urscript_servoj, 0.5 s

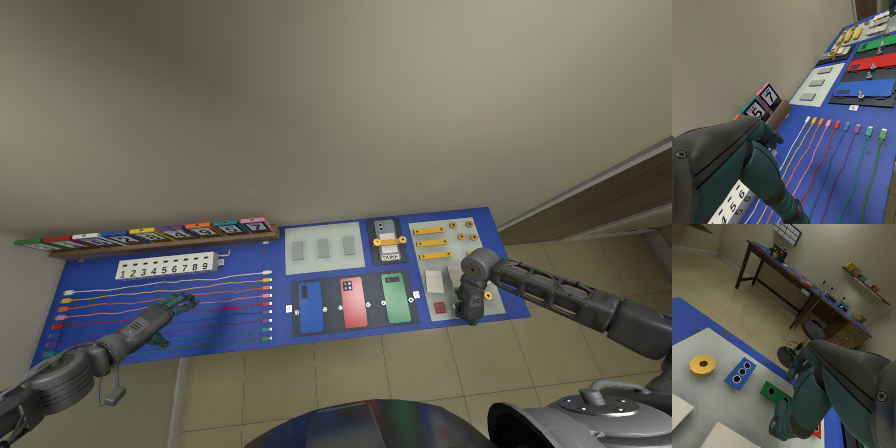R joints -5 75 -45 108 75 -82 -150, 169 -424 17, -1 1 -100, -100 4 1, 19, tips 17 24 106, 17 71 107, 7 44 75, -10 40 66. L joints 30 114 -87 130 -7 4 69, 252 414 155, 0 0 -100, -82 57 0, 96, tips 15 12 123, 21 -106 124, 4 -106 125, -13 -107 122. Torso joints 538. Base. Head -9 69. Camera 215 -8 819, 36 -5 -93, -15 -99 0
servoj([-0.0884, 1.3023, -0.7853, 1.8868, 1.3159, -1.4379, -2.6131]) # right
rq_move(206) # right
set_thumb([0.017, 0.024, 0.106]) # right
set_index([0.017, 0.071, 0.107]) # right
set_middle([0.007, 0.044, 0.075]) # right
set_ring([-0.010, 0.040, 0.066]) # right
servoj([0.5201, 1.9822, -1.5192, 2.2726, -0.1162, 0.0615, 1.2097]) # left
rq_move(0) # left
set_thumb([0.015, 0.012, 0.123]) # left
set_index([0.021, -0.106, 0.124]) # left
set_middle([0.004, -0.106, 0.125]) # left
set_ring([-0.013, -0.107, 0.122]) # left
set_torso([0.538])
set_base([0.000, 0.000, 0.0000])
set_head([-0.1509, 1.1990])

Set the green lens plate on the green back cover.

servoj([-0.0800, 1.2465, -0.8015, 1.8251, 1.2782, -1.4320, -2.6321]) # right
rq_move(205) # right
set_thumb([0.017, 0.023, 0.106]) # right
set_ring([-0.010, 0.040, 0.067]) # right
set_base([0.000, 0.000, 0.0002])
set_head([-0.1528, 1.1991])
